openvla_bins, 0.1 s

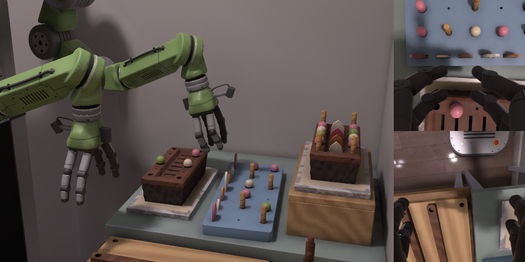R -231 115 1126, 0 95 32, 36 -30 89, 126, tips 18 -74 147, 18 74 147, -18 74 147, -18 -74 147. L 48 31 1346, 29 93 24, -25 32 -91, 31, tips 18 23 146, 18 -24 146, -18 -24 146, -18 24 146. Base. Camera 587, 0 -95 -32

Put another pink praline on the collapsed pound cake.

128 128 128 128 128 128 255 128 128 128 128 128 128 128 128 128 128 128 128 150 131 136 131 124 136 62 128 128 128 128 128 128 128 128 128 128 128 128 128 128 128
